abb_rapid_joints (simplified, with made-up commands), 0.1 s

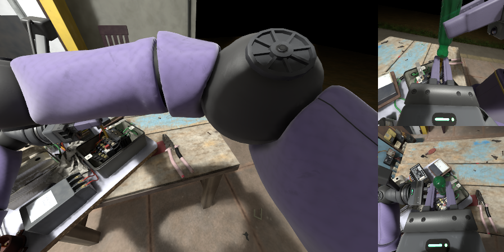R joints 138 -18 -96 73 57 -68 85, 490 211 785, 82 31 -49, 34 -94 -2, 19. L joints 59 44 -4 70 128 -86 109, 495 218 720, 27 -96 0, -96 -27 0, 5. Torso joints 15. Camera 224 -4 934, 73 -6 -68, -8 -100 0
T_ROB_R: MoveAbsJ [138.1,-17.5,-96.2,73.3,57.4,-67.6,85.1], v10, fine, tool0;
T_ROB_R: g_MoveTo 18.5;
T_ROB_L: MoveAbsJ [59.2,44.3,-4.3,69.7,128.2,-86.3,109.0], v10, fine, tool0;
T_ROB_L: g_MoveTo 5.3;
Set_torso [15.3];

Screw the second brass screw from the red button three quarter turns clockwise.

T_ROB_R: MoveAbsJ [138.0,-17.6,-96.3,73.5,57.4,-67.7,85.3], v20, fine, tool0;
T_ROB_R: g_MoveTo 30.6;
T_ROB_L: MoveAbsJ [59.3,44.3,-4.3,69.7,128.1,-86.1,109.2], v10, fine, tool0;
T_ROB_L: g_MoveTo 0.3;
